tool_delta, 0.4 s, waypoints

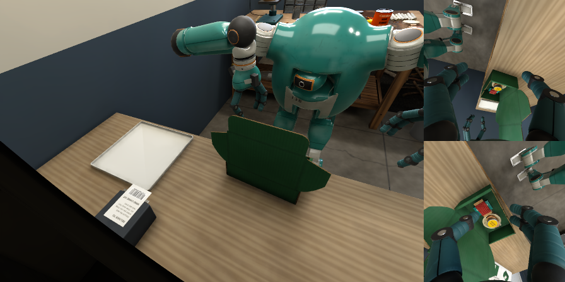R 91 380 551, 12 99 -2, 84 -9 54, 53, tips 0 -36 146, 12 35 147, -12 35 147. L 446 400 381, -34 92 17, -25 9 -96, 95, tips 0 58 145, 12 -54 147, -12 -55 147. Base. Camera 576, -6 67 74, 100 8 0

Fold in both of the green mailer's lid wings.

R487432461497492530501t500500500i500500500m500500500 L413523506497510479472t500488500i500518500m500519500 B500500500
